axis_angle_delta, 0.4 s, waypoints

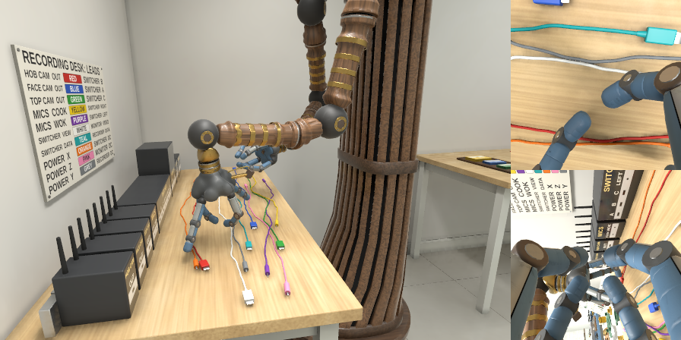R 437 -7 174, 85 50 -16, -46 56 -69, 31, tips 0 -25 179, 25 0 179, 0 25 179, -25 0 179. L 541 310 52, -12 -13 -98, -76 65 1, 24, tips 0 22 163, 146 0 158, 0 -21 163, -143 0 160. Base. Camera 557 1164 436, -14 -96 -25, -99 15 -3

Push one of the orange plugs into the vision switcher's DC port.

right position: 0.1 0.0 0.0; gripper: 3.0; thumb: 0.0 0.0 0.0; index: 0.0 0.0 0.0; middle: 0.0 0.0 0.0; ring: 0.0 0.0 0.0
left position: 4.8 6.2 -0.4; rotation: 0.23 -0.09 0.97 17.0; gripper: 2.4; thumb: 0.0 0.0 0.1; index: 0.0 0.0 0.0; middle: 0.0 -0.1 0.0; ring: -0.3 0.0 -0.3
base: 0.0 0.0 0.0
